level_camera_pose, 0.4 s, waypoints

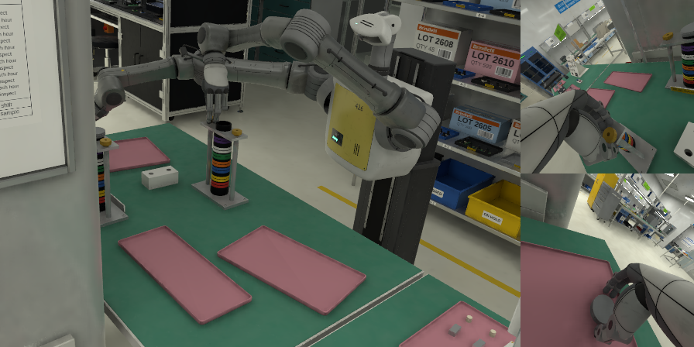R -534 734 1618, 0 100 0, -100 0 7, 59, tips 13 14 134, 26 88 135, 7 88 135, -11 43 72. L -98 522 1464, 0 100 -1, -27 1 96, 32, tips 15 -26 134, 26 -75 135, 7 -74 135, -11 -44 72. Base. Camera 755, 4 43 90, 100 -9 0
R367683655500600500400500507059t500500500i500500500m500500500r500500500 L476630616500600499473501596032t500500500i500500500m500500500r500500500 B500500500

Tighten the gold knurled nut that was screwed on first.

R367683655500600500400500507058r501500500 L476631616500600500472500596023t501495500i500505500m500504500r500500499
